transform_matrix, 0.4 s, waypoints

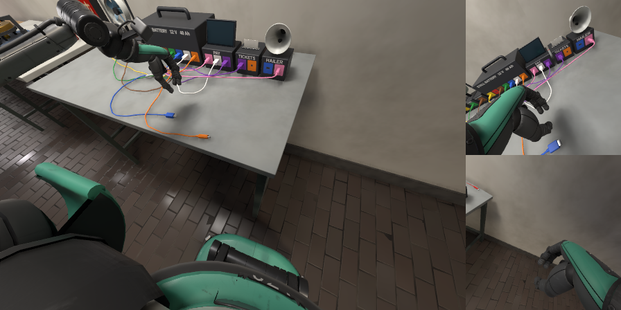R 395 -386 359, 0 1 -100, 96 -27 0, 24, tips 15 27 124, 24 66 125, 6 66 125, -10 40 66, -21 39 59. L 508 383 108, 4 -11 -99, -100 -8 -3, 23, tips 15 -28 124, 24 -66 126, 6 -65 125, -10 -40 66, -21 -39 60. Base. Head 21 46. Camera 165 29 383, 48 25 -84, 35 -93 -8
right matrix: 0.268 0.963 0.004 0.395 0.963 -0.268 0.012 -0.386 0.012 0.001 -1.000 0.359; gripper: 0.024; thumb: 0.015 0.027 0.124; index: 0.024 0.066 0.125; middle: 0.006 0.066 0.125; ring: -0.010 0.040 0.066; little: -0.021 0.039 0.059
left matrix: 0.075 -0.996 0.038 0.508 -0.991 -0.079 -0.111 0.383 0.114 -0.029 -0.993 0.108; gripper: 0.023; thumb: 0.015 -0.028 0.124; index: 0.024 -0.066 0.126; middle: 0.006 -0.065 0.125; ring: -0.010 -0.040 0.066; little: -0.021 -0.039 0.060
base: 0.000 0.000 0.000
head: 0.371 0.801

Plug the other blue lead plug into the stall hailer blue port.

right matrix: 0.268 0.963 0.006 0.394 0.963 -0.268 0.012 -0.385 0.013 0.003 -1.000 0.360; middle: 0.006 0.067 0.125
left matrix: 0.075 -0.996 0.038 0.508 -0.991 -0.078 -0.111 0.383 0.113 -0.030 -0.993 0.108; thumb: 0.015 -0.028 0.125; middle: 0.006 -0.066 0.126; ring: -0.010 -0.040 0.065; little: -0.022 -0.039 0.059
base: 0.000 0.001 0.124
head: 0.369 0.801
